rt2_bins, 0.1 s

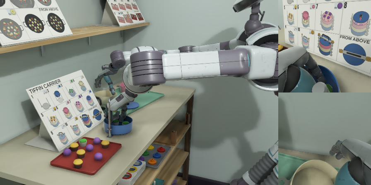R 937 -340 71, 1 0 -100, 78 -62 0, 119, tips 21 -37 138, 30 152 138, 6 152 139. L 740 42 39, 11 -25 -96, -73 -68 9, 25, tips 21 -27 153, 22 -89 154, 9 -54 89. Base. Camera 280 1416 635, 23 -93 -29, -97 -24 1

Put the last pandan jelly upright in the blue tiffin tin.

0 128 128 128 128 128 128 0 128 128 128 128 128 128 128 128 128 128 128 128 128 128 128 203 128 128 128 128 128 128 128 128 128 128 128 128
